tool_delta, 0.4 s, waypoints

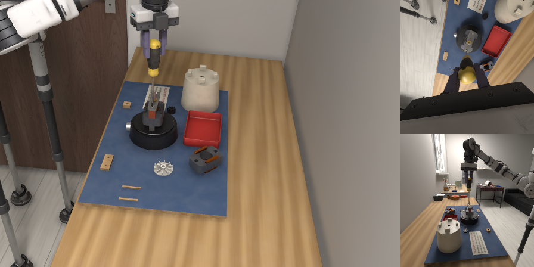R -80 511 991, 0 100 0, 87 0 49, 32. Base. Camera 827, 5 61 79, 100 -8 0

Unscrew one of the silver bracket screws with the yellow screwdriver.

R502500504500500397468 B500500500
